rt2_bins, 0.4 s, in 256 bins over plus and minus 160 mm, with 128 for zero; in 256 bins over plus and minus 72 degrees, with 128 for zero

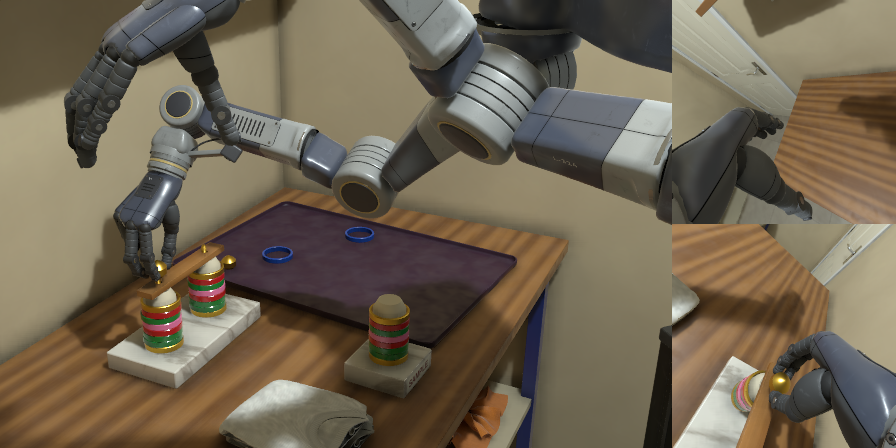R 493 -513 164, 1 0 -100, 73 69 0, 20, tips 16 29 124, 25 63 126, 7 64 125, -10 43 56, -22 42 51. L 512 -39 509, 0 0 -100, -100 0 0, 96, tips 15 12 123, 21 -106 124, 4 -106 125, -13 -107 122, -28 -104 102. Base. Camera 571 643 721, -27 -88 -40, -95 30 -1

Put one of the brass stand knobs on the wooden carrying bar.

0 128 128 126 128 128 128 242 128 128 128 128 128 128 128 128 128 128 128 128 128 128 128 128 128 128 128 128 128 0 128 128 128 128 128 128 128 128 128 128 128 128 128 128 128 128 128 128
